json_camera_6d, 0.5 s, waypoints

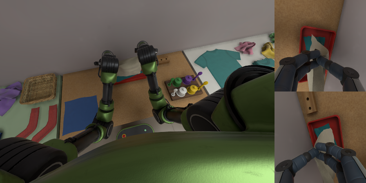R 27 -232 690, -4 2 100, 8 100 -1, 0, tips 0 -11 141, 12 -1 141, -12 -4 145. L -177 -178 694, -12 6 99, -29 -96 2, 0, tips 0 2 140, 12 -8 143, -12 -7 144. Base. Camera 795, 0 -42 -91
{"right": {"position": [0.027, -0.232, 0.690], "rotation": [0.996, -0.084, 0.043, 0.085, 0.996, -0.013], "gripper": 0.000, "thumb": [0.000, -0.011, 0.141], "index": [0.012, -0.001, 0.141], "middle": [-0.012, -0.004, 0.145]}, "left": {"position": [-0.177, -0.178, 0.694], "rotation": [-0.949, 0.286, -0.135, -0.291, -0.957, 0.018], "gripper": 0.000, "thumb": [0.000, 0.002, 0.140], "index": [0.012, -0.008, 0.143], "middle": [-0.012, -0.007, 0.144]}, "base": [0.000, 0.000, 0.000]}

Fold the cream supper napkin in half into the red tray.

{"right": {"position": [0.023, -0.221, 0.700], "rotation": [0.995, -0.083, 0.046, 0.085, 0.995, -0.045], "gripper": 0.000, "thumb": [0.000, 0.008, 0.131], "index": [0.012, -0.009, 0.136], "middle": [-0.012, -0.022, 0.133]}, "left": {"position": [-0.178, -0.157, 0.719], "rotation": [-0.949, 0.287, -0.132, -0.296, -0.953, 0.056], "gripper": 0.000, "thumb": [0.000, -0.017, 0.128], "index": [0.012, 0.005, 0.136], "middle": [-0.012, 0.012, 0.135]}, "base": [0.000, 0.000, 0.000]}
